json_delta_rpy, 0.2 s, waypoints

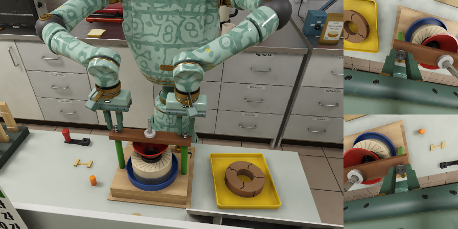R 501 -117 255, 1 0 -100, -1 -100 0, 22. L 503 102 257, 0 0 -100, 0 -100 0, 22. Base. Camera 1104 135 790, -78 -10 -62, -12 99 0

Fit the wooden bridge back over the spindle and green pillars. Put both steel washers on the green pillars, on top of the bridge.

{"right": {"position": {"x": 0.5, "y": 0.0, "z": -9.7}, "rotation": {"roll": -0.2, "pitch": 0.1, "yaw": 0.8}, "grip": 0.00}, "left": {"position": {"x": 0.4, "y": 0.1, "z": -11.4}, "rotation": {"roll": 0.1, "pitch": 0.2, "yaw": 0.5}, "grip": 0.00}, "base": {"forward": 0.3, "left": 0.3, "turn_left": 0.0}}
